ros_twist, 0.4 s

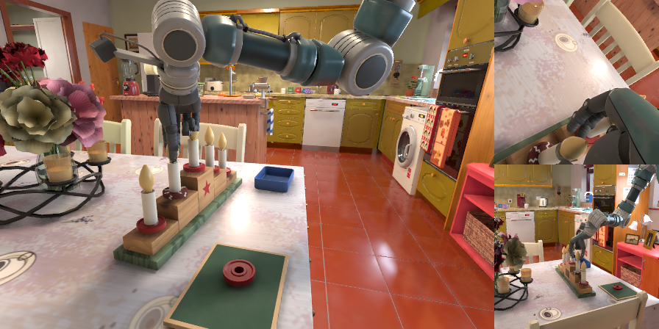R 518 -188 168, 1 2 -100, 39 -92 -1, 33, tips 15 23 124, 24 70 126, 7 71 125, -10 41 66, -21 39 59. Base. Camera 314 284 297, 12 -95 -30, -99 -13 2

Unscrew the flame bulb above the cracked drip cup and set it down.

twist: {linear: {x: -0.001, y: 0.002, z: -0.001}, angular: {x: -0.01, y: 0.02, z: -1.20}}
gripper: {position: 0.033}
thumb: {thumb_x: 0.000, thumb_y: 0.000, thumb_z: 0.000}
index: {index_x: 0.000, index_y: 0.000, index_z: 0.000}
middle: {middle_x: 0.000, middle_y: 0.000, middle_z: 0.000}
ring: {ring_x: 0.000, ring_y: 0.000, ring_z: 0.000}
little: {little_x: 0.000, little_y: 0.000, little_z: 0.000}
cmd_vel: {linear: {x: 0.000, y: 0.000}, angular: {z: 0.000}}
